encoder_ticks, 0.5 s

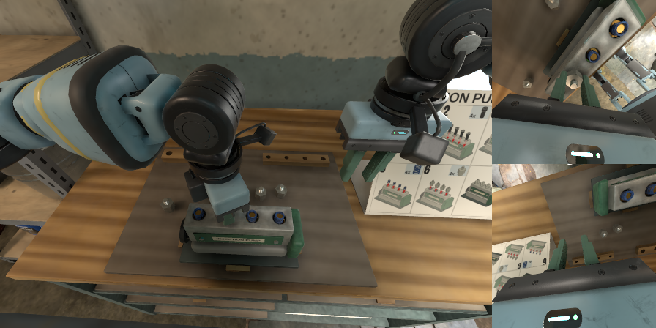R joints 143 43 -99 118 -70 89 -108, 421 -171 210, 0 0 -100, -1 100 0, 28. L joints 119 24 -82 121 96 -96 -146, 374 53 147, 0 0 -100, -89 -46 0, 27. Torso joints 401. Base. Head 3 48. Camera 195 4 473, 67 4 -74, 6 -100 0
3674,2535,920,3386,1257,3063,823,28,3401,2320,1116,3419,3136,950,388,27,401,0,0,2048,2084,2595

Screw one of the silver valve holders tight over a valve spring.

3674,2535,920,3386,1257,3063,822,28,3389,2319,1128,3419,3131,939,160,38,401,0,0,2048,2084,2595
